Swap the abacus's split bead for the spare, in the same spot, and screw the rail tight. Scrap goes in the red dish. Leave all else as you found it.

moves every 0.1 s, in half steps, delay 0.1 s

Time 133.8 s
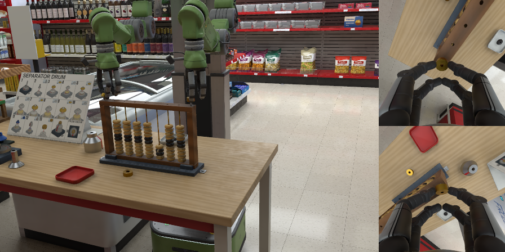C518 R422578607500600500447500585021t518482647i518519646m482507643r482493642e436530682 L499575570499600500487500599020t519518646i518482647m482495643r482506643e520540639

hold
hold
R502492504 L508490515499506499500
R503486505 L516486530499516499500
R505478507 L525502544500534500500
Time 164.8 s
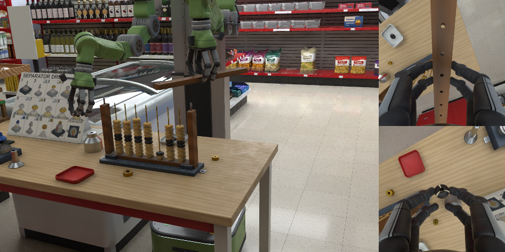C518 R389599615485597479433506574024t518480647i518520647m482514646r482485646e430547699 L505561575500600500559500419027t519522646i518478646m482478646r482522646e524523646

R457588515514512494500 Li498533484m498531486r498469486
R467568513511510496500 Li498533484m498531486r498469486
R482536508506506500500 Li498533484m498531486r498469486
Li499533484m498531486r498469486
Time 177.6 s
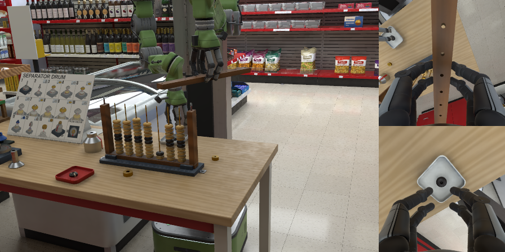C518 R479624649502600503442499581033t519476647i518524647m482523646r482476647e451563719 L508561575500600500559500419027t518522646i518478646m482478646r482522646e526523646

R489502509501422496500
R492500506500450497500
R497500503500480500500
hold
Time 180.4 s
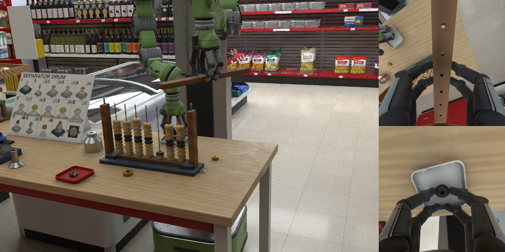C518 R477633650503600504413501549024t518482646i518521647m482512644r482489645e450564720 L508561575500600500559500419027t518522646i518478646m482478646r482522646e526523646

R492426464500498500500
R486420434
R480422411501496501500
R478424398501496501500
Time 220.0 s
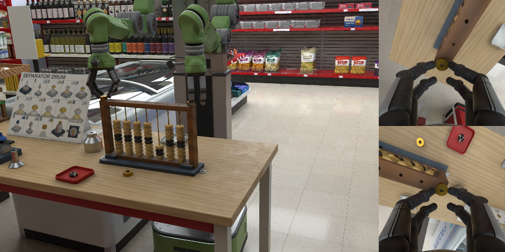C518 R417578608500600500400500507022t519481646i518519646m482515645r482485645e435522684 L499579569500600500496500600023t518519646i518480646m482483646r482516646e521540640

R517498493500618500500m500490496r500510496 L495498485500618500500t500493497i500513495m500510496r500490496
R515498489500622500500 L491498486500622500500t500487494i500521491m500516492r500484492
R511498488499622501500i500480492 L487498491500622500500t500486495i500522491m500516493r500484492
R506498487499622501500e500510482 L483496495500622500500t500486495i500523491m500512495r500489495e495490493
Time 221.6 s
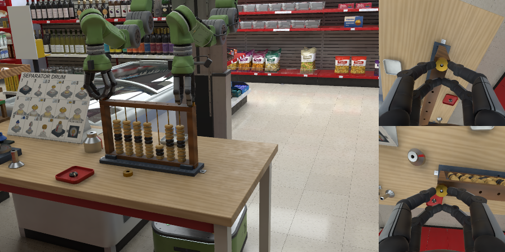C518 R415578599500600500592500461020t518482646i518518646m482506642r482494642e432534673 L490579570500600500472500404019t518517646i518482646m482495642r482506642e517531642

R491500522500622500500 L518498516500622500500
R494498524500622500500 L519498512500622500500
R499500523500622500500 L522498509500622500500
R503500524500622500500 L523498504499622501500
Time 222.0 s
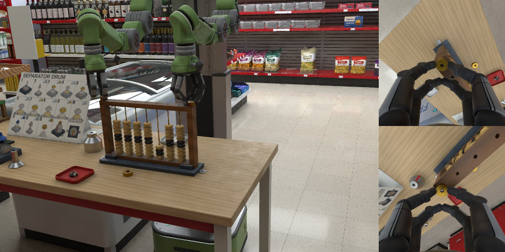C518 R412578602500600500527500404020t518483646i518518646m482506642r482494642e431539674 L493579573500600501408500462019t518517646i518482646m482495642r482506642e519529645

R507500522501622499500 L521498500499622501500
R510500519501612499500t500510496i499484494m500494497r500506497 L518498497499614499500t500489496i500516494m500507497r500493497
R508498512500570500500t500503499i500494498m500498499r500502499e501510501 L511498496499572499500t500496499i500506498m500502499r500498499e503452497
R505498507500526500500t500499500i500501500m500501500r500499500 L506498500500528500500t500501500i500499500m500499500r500501500
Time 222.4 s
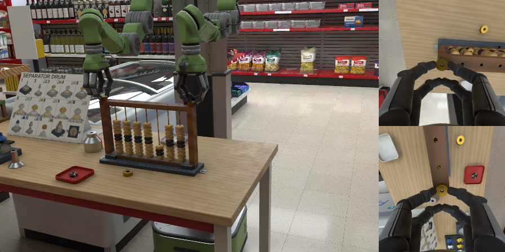C518 R413578606500600500444500417020t518483646i518518646m482506642r482494642e432543676 L497579573500600500412500547019t519518646i518482646m482494642r482506642e522525646

Rt500499500i500501500m500501500r500499500 Lt500501500m500499500r500501500
Rt500498500i500501500m500502500r500498500 Lt500502500i500498500m500498500r500502500
Rt500498500i500502500m500502500r500498500 L500498503t500502500i500498500m500498500r500502500
Rt500494500i500505500m500508501r500492501 L500498503t500505500i500495500m500492501r500508501
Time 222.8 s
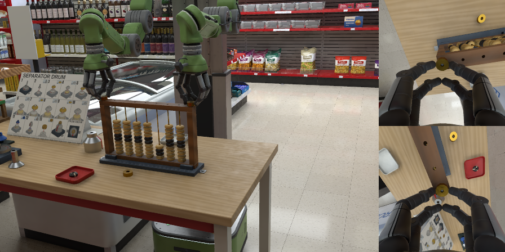C518 R413579607500600500434500425024t518480646i518521646m482508642r482492642e432543677 L497579573500600500418500557024t519521647i518480647m482492643r482508643e522520646

Rt500495500i500506500m500512503r500488503 Lt500505500m500487503r500512503
Ri500503500m500513503r500487503 Lt500503500m500487503r500513503
Rm500510503r500490503 Lm500490503r500510503
Rm500506502r500494502
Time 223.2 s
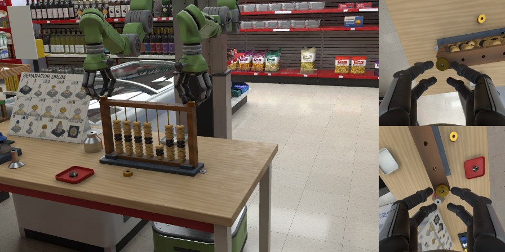C518 R414579607500600500435500424034t518475646i518526646m482520645r482480645e432543677 L497579573500600500418500557034t519525647i518476647m482480645r482520645e522520646

Lm500496501r500503501
Rm500502501r500498501 Lr500502500
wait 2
R497498497500452500500 L495498506500450500500
R494498489500402500500 L486498509500400500500
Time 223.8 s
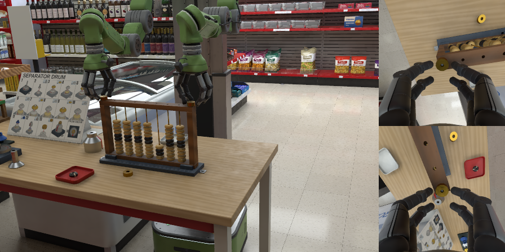C518 R413579607500600500435500424034t518475646i518526646m482524647r482476647e432543677 L497579573500600500418500557034t519525647i518475647m482475647r482525646e522520646

R495498485500380500500 L482498505500380500500
R498498485500378500500 L482500503500378500500
R505498486500378500500 L483498498500378500500
R508496485500378500500 L483498495500378500500
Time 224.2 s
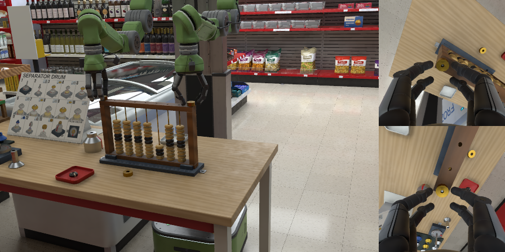C518 R412579603500600501508501400034t518475646i518526646m482524647r482476647e431540674 L494579573500600500402500481034t519525647i518475647m482475647r482525646e520524646

R511498488500378500500 L487498491500378500500
R514498491499380499500 L491498489500378500500
R517498493499380499500 L494498486500378500500
R518498497500378500500 L496498486500378500500
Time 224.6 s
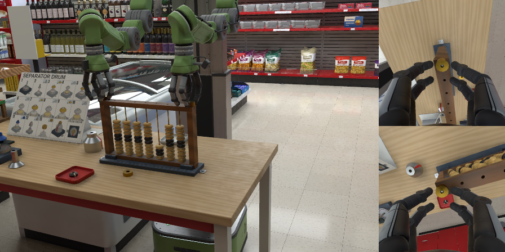C518 R414579600500600500583500444034t518475646i518526646m482524647r482476647e432536673 L491579571500600500454500411034t519525647i518475647m482475647r482525646e518527643

R519498503500378500500 L500498484500378500500
R519496506500378500500 L505498486500380500500
R518498510500378500500 L509498487500378500500
R516498512500378500500 L512498489500378500500
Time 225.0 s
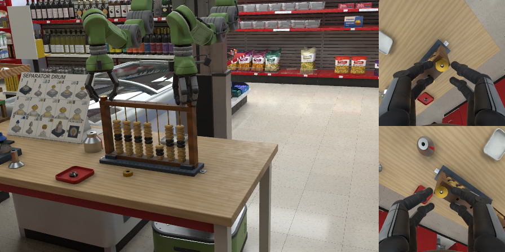C518 R418579600500600501595500530034t518475646i518526646m482524647r482476647e434534673 L490579567500600500540500408034t519525647i518475647m482475647r482525646e517529639

R514498515500380500500 L515498492500378500500
R511498518500380500500 L518498495500378500500
R507500522500378500500 L520498499500378500500
R501498523500378500500 L520498504500380500500
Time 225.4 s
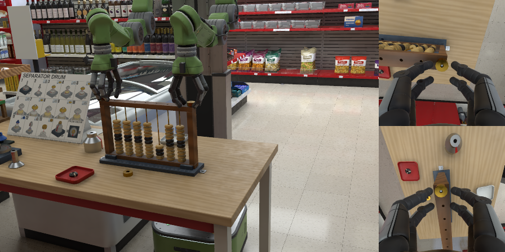C518 R421579602500600500537500593034t518475646i518526646m482524647r482476647e436532677 L493579565500600500597501475034t519525647i518475647m482475647r482525646e518531637

R497498521501378499500 L517496507500378500500
R494498519501378499500 L516498512500378500500
R491500519500378500500 L514498515500380500500
R488498516500378500500t500502500i500498500m500497500r500503500 L512500516501378499500t500497500i500503500m500503500r500498500
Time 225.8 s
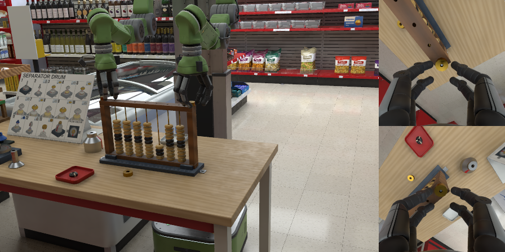C518 R421579606500600501450499587034t518475646i518526646m482525647r482476647e436529681 L497579565499600500580500560034t519525647i518475647m482475647r482525646e520535637

R484498512500378500500t500508500i500492500m500491500r500509500 L510498519501378499500t500491500i500509500m500509500r500492500
R484498509500386500500t500506500i500494500m500499499r500505499 L506498521500386500500t500498499i500503499m500503499r500498499
R489498506500428500500t500504499i500493499m500493498r500507498e496458502 L502500515500428500500t500493498i500510497m500510497r500490498e500512506
R497498503500482500500t500508497i500487496m500486495r500513495 L500498506500482500500t500496500i500501500m500504500r500497500
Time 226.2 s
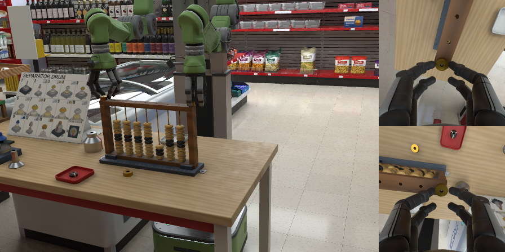C518 R418579608500600500401500517024t518480646i518520646m482519647r482481647e435526683 L499579569500600500506500600024t519519647i518480647m482481647r482520646e521539639

R507498501500546500500t500514494i500480492m500478492r500520492 L500496494500546500500t500496501i500499501r500497501
R515500498500594500500 L498498487500596500500t500502500i500499500m500502501r500498501
R517498493500618500500t500515494i500481492m500489495 L495498485500618500500t500497498i500506498m500503499r500497499
R515498489499622501500t500515495r500509497 L491498486500622500500t500490496i500514495m500511495r500489495
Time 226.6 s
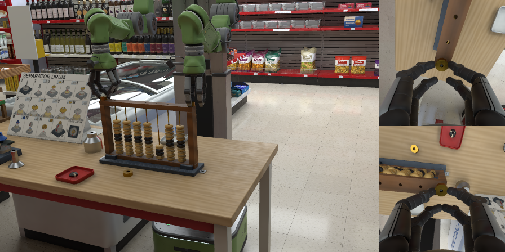C518 R419579608500600501408500539020t518482646i518518646m482506642r482494642e435523683 L499579568500600500529500596024t519519647i518479647m482485646r482517646e521538639

R511498488499622501500m500491497 L487496491499622501500t500484494i500521492m500517492r500483492
R508498488500622500500i500480492 L486496495499622501500t500484494i500521492m500516493r500484493
R502498486500624500500 L483496498497622500500i500522491
R499498486499622501500 L482498503499622499500
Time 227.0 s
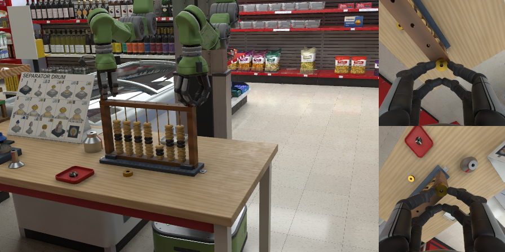C518 R421579605500600501473499596020t518482646i518517646m482506643r482494642e436527680 L496579565500600500593500537019t519517646i518481646m482495642r482507642e520534637

R495498488499622501500 L481498507500622500500
R491500489500622500500 L482496511500622500500
R487498491500624500500 L485496516500622500500
R484498494500624500500 L488498519500622500500
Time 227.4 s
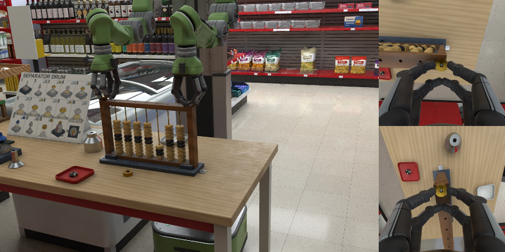C518 R421579601500600501558500582020t518482646i518517646m482506643r482494643e435530676 L492579565500600500587500451019t519517646i518481646m482495642r482506642e518532637

R483498498499622501500 L491498522500622500500
R482498503499622501500 L496496523500622500500
R481498507500622500500 L500496524500622500500
R482498511500622500500 L504498525499622501500
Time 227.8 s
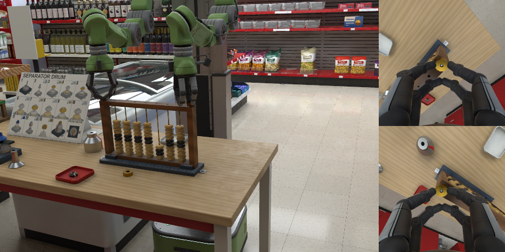C518 R417579599499600500600500505020t518482646i518518646m482506643r482494643e434533673 L490579568500600500516500401019t519517646i518481646m482495642r482506642e517531640

R484498515500622500500 L510498522499622501500
R488498519500622500500 L512496519500622500500
R491498522500622500500 L517498517499620499500
R493500523500622500500 L519498514500620500500
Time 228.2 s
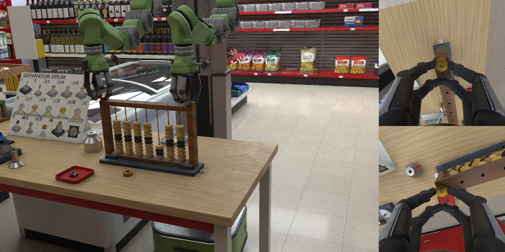C518 R413579600500600500567500425020t518483646i518518646m482506643r482494643e432536673 L491579572500600500433500426019t519517646i518482646m482495642r482506642e519530644

R500500524500622500500 L520496510500622500500
R503498524500622500500 L522498506500622500500
R507498522500622500500 L521498500500622500500
R510500519500614500500t501510496i499484494m500493497r500507497 L520498496500614500500t500488496i500516494m500507497r500493497
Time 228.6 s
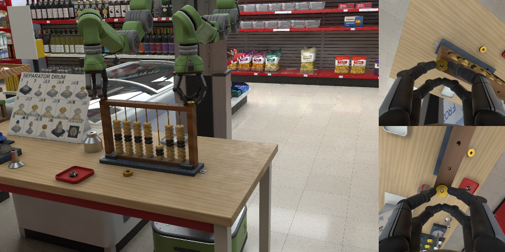C518 R412579604500600500483500401020t518483646i518518646m482506643r482494643e431540676 L495579574500600500400500506019t519517646i518482646m482495642r482506642e521527646

R509498514500572500500t500504499i500494499m500498499r500502499 L513498498500572500500t500496499i500506498m500502499r500498499
R505498507500528500500t500499500i500501500m500501500r500499500 L506498500499528499500t500501500i500499500m500499500r500501500
Ri500501500m500501500r500499500 Lt500501500m500499500r500501500
Rt500498500i500501500m500502500r500498500 Lt500501500i500498500m500498500r500502500
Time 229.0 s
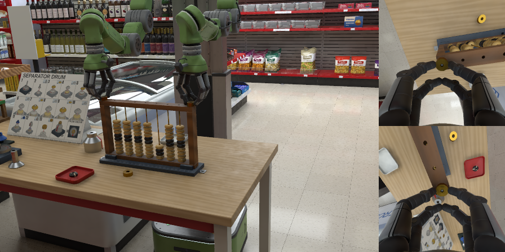C518 R413579607500600500434500425022t518482646i518520647m482507643r482493643e432543677 L497579573500600500418500557021t519519647i518481646m482494643r482507642e522524646

Rt500498500i500502500m500502500r500498500 Lt500502500i500498500m500498500r500502500
Rt500494500i500505500m500508501r500492501 Lt500505499i500494500m500492501r500508501
Ri500507500m500513502r500487502 Lt499507499m500487502r500512502
Ri500504500m500513503r500487503 Lt499504500i500497500m500486503r500512503
Rt501499500i500501500m500510502r500490502 Lm500489503r500509503
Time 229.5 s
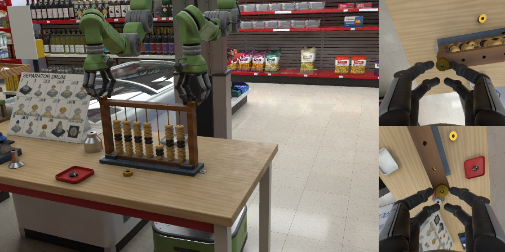C518 R414579607500600500434500425032t518476646i518524647m482514644r482486644e432543677 L497579573500600500418500557032t519524646i518476646m482487644r482515643e522524646

Ri500499500 Lt500499500r500506502
Rm500503501r500497501
Rr500498501 Lm500498500
hold
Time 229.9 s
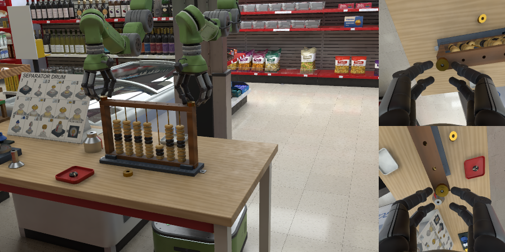C518 R413579607500600500434500425035t519475647i518526647m482524646r482476646e432543677 L497579573500600500418500557034t518525646i518475646m482476646r482524646e522524646

Rm500501500 Lm500499500
R500498503500492500500 L500498503499492501500
R497498497500450500500 L495498506499450501500
R495498490500404500500 L486498509501406501500
R494498486500382500500 L482498508501384501500
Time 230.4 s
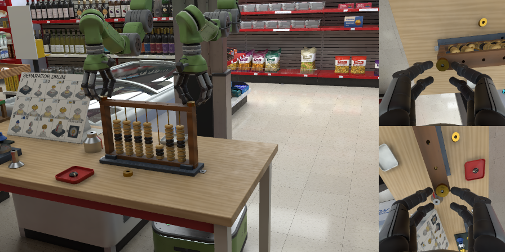C518 R413579606500600500446500416035t519475647i518525647m482525647r482475647e432542677 L497579573500600500410500544034t518525646i518475646m482475646r482524646e522525646

R498498485500378500500 L482498503500378500500
R503496484500378500500 L483498498500378500500
R508496485500378500500 L484498494501378499500
R511498488500378500500 L487498491500378500500
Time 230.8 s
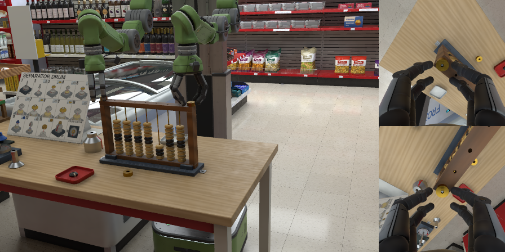C518 R413579602500600500530500405035t519475647i518525647m482525647r482475647e431538674 L493579573500600500408500460034t518525646i518475646m482475646r482524646e520529645

R514498491500380500500 L489498488500378500500
R517498493500380500500 L494498486500378500500
R518498497499378499500 L496498486500378500500
R519498503500378500500 L502498486500378500500
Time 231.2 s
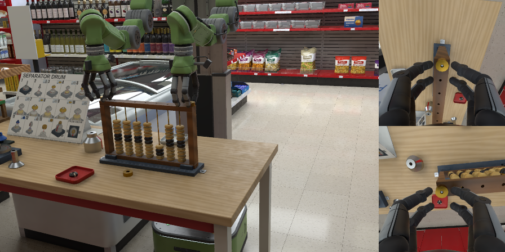C518 R415579600500600501593500464035t519475647i518525647m482525647r482475647e433535673 L490579570500600500474500403034t518525646i518475646m482475646r482524646e517531641

R519498506500378500500 L505498486500378500500
R517498507500378500500 L509498487500378500500
R516498512500378500500 L513498488500378500500
R512498516500378500500 L516498491500378500500
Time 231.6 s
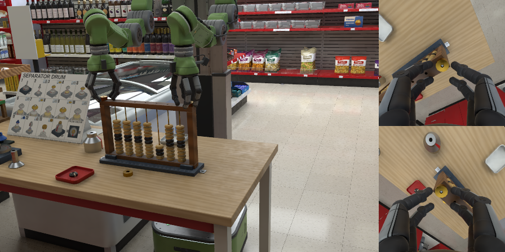C518 R419579600500600500586500550035t519475647i518525647m482525647r482475647e435533674 L491579566500600500559500420034t518525646i518475646m482475646r482524646e517532638

R510498519500378500500 L517498496500378500500
R507498522500378500500 L518496500500378500500
R503498521500380500500 L520498504500378500500
R498500520501380499500 L517498507500378500500
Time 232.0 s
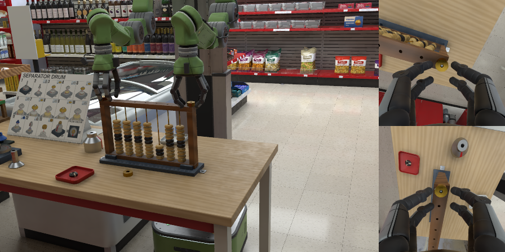C518 R421579603500600500514500599035t519475647i518525647m482525647r482475647e436531678 L494579565500600500600500496034t518525646i518475646m482475646r482524646e519533636

R494498519501378499500 L518498510500378500500
R491498519500378500500 L515498513500378500500
R487498518500378500500t500503500i500497500m500497500r500503500 L511498518501380499500t500498500i500502500m500502500r500498500
R485500514500378500500t500508500i500492500m500492500r500509500 L508498521501380499500t500492500i500508500m500508500r500492500
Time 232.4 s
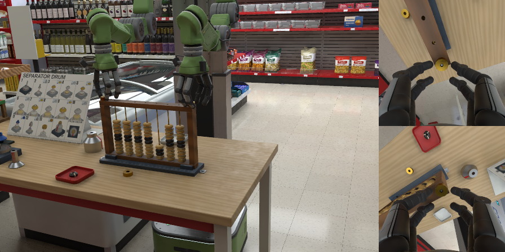C518 R420579607500600500432500573035t519475647i518525647m482525647r482475647e436528682 L498579566499600500565501576034t518525646i518475646m482475646r482524646e520537638

R482498508500386500500t500501500i500498500m500498500r500503500 L506498521500386500500t500496500i500502500m500502500r500498500
R489498506500428500500t500506498i500490497m500490497r500510497 L502500515500428500500t500496499i500507498m500507498r500493498
R497498503500482500500t500504500i500496500m500496500r500504500 L500498506500482500500t500491497i500515495m500515495r500485495
R508500499500546500500t500504500i500499500m500496500r500504500 L498498496500546500500t500485494i500523491m500522491r500478491
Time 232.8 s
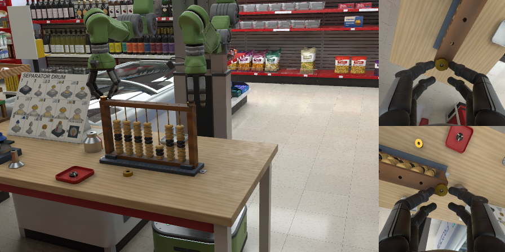C518 R417579608500600500400500507025t519479646i518520646m482520646r482481646e435524683 L499579569500600500496500600024t518520646i518479646m482480646r482520646e521541640

R515498498500594500500t500498500i500502500m500498501 L498496487500594500500t500487495i500521492m500518493r500483493
R515500495500618500500t500504499i500493498m500496499r500504499 L494496486500618500500t500486495i500522492m500510496r500490496
R514498491499622501500t500509496i500484494m500488495r500512495 L489496488500622500500i500521492
R511498488499622501500t500516494i500478491m500482491r500519491 L487496491499622501500
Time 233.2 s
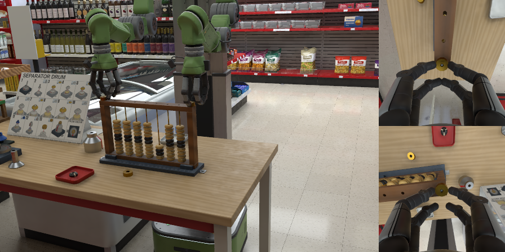C518 R420579607500600501419500559024t519480646i518520646m482515646r482486646e436527682 L499579567500600500549500587019t518517645i518482646m482494641r482506641e520538638

R509498487500622500500m500485493 L484496494499622501500
R503498487500622500500t500515494i500479492 L483498498500622500500
R499498486500622500500 L482498503500622500500
R496498486499622501500r500510496 L482496508499622501500
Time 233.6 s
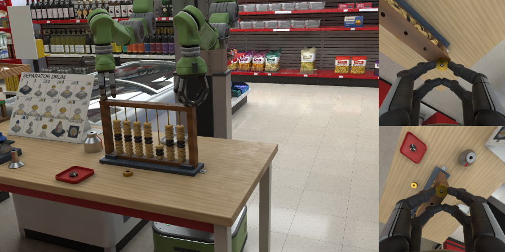C518 R421579604500600501495499600020t519482646i518517646m482506642r482495642e436531679 L495579564500600501599500516019t518517646i518482646m482494642r482506642e519534636

R492498488499622501500 L484496512499622501500
R488498492500622500500 L487498515499622499500
R484498494500622500500 L488498519499622499500
R483498498499622501500 L491496522500622500500
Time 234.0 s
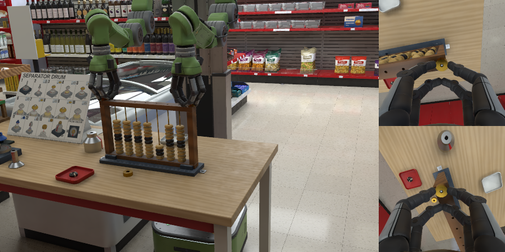C518 R420579600500600501575500566020t518482646i518517646m482506642r482495643e435533675 L491579565500600500574500433019t518517646i518482646m482494642r482506642e517532637

R483498501499622501500 L496498523500622500500
R482498505500622500500 L501498523500622500500
R481498510500622500500 L506498524500622500500
R484498515499622501500 L510498522500622500500
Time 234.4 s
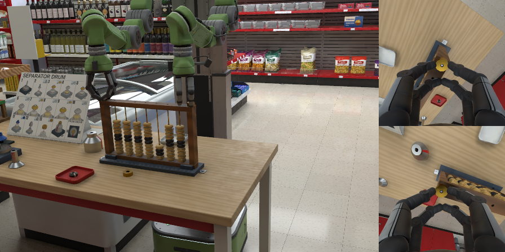C518 R416579599500600501599500483020t518482646i518517646m482506642r482495643e433535673 L490579569500600500494500400019t518517646i518482646m482494642r482506642e517532641

R487498518499622501500 L512498519500622500500
R490498520500622500500 L517498517500622500500
R491498522500622500500 L519498512500622500500
R497498521500622500500 L520498507500622500500
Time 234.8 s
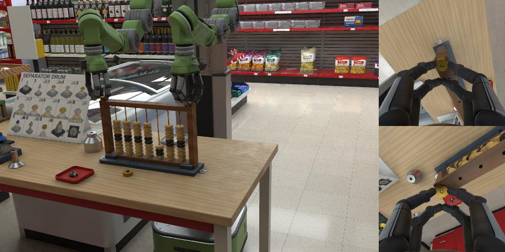C518 R413579601500600500548500412020t518483646i518518646m482506642r482495643e432539674 L492579573500600500418500443019t518518646i518482646m482494642r482506642e519530644

R501498523500624500500 L520498504500622500500
R504498522500622500500 L521498500499622501500
R508498521500614500500t501511496i499483493m500492497r500507496 L518498497499614501500t500489496i500516494m500506498r500494498
R506498514501572499500t500504499i500494498m500497499r500503499 L513498498499572499500t500496498i500505498m500502499r500498499
